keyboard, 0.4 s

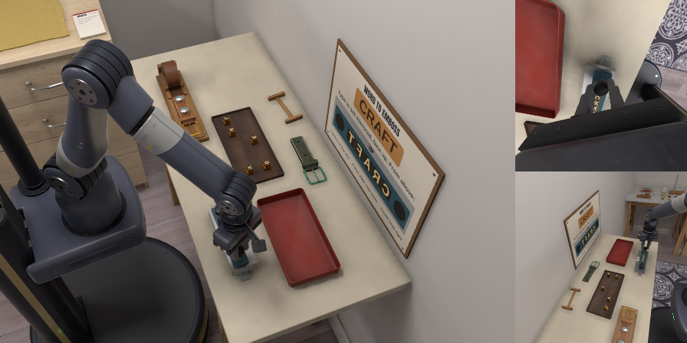R -48 1046 601, 0 100 0, -63 0 -78, 26. Base. Camera 1117, 0 78 62, 100 0 0

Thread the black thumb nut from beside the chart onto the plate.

> a1 f7 s1 x10
